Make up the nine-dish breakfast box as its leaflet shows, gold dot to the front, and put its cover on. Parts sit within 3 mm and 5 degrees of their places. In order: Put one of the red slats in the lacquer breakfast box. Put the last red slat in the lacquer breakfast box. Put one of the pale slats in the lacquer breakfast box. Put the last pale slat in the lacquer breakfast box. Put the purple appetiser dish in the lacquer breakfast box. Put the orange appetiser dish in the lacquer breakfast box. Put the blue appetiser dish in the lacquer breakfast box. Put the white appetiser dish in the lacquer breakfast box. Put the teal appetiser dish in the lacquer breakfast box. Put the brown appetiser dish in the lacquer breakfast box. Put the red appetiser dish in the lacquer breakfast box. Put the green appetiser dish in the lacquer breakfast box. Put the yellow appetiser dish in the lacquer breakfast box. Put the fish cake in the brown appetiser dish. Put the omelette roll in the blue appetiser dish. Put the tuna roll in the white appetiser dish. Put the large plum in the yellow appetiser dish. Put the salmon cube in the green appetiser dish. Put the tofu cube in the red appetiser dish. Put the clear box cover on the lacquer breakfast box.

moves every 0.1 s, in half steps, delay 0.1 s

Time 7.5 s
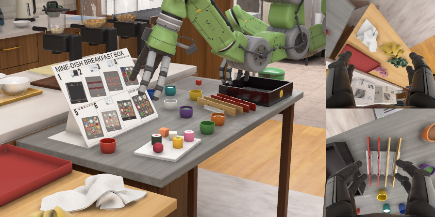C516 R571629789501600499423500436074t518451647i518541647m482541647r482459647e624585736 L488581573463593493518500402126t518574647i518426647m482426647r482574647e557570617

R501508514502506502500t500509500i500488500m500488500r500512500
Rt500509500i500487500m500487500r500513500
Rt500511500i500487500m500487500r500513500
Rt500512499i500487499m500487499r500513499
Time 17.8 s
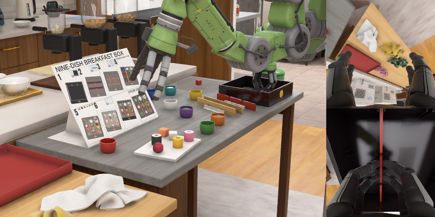C516 R611653836500600500418500557003t519492646i518511647m482510646r482491646e629593761 L488581573463593493518500402126t518574647i518426647m482426647r482574647e557570617

Rt500494500i500505500m500505500r500495500
Rt500492500i500507500m500506500r500493500
Rt500494500i500505500m500504500r500495500
Ri500502500
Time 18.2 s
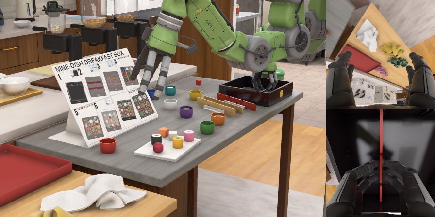C516 R611653836500600500418500557014t519486647i518515647m482514646r482486646e629593761 L488581573463593493518500402126t518574647i518426647m482426647r482574647e557570617

Rm500501500
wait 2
R502482498
R502464498
R502444500
